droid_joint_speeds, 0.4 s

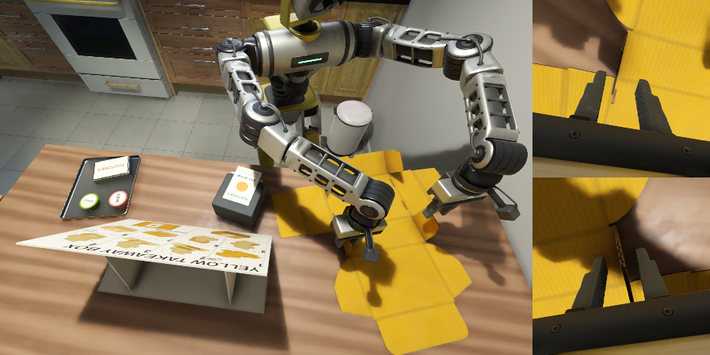R joints 95 3 -104 44 -80 81 46, 597 -47 37, 9 -1 -100, -9 -100 0, 34. L joints 109 20 -119 56 -65 78 25, 601 183 98, 9 -1 -100, -8 -100 0, 34. Torso joints 354. Base. Camera 725 -311 660, -51 15 -85, 27 96 1

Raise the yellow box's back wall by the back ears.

[0.00, 0.00, 0.00, 0.00, 0.00, 0.00, 0.00, 1.00, 0.00, 0.00, 0.00, 0.00, 0.00, 0.00, 0.00, 0.69, 0.000, 0.000, 0.000, 0.000]
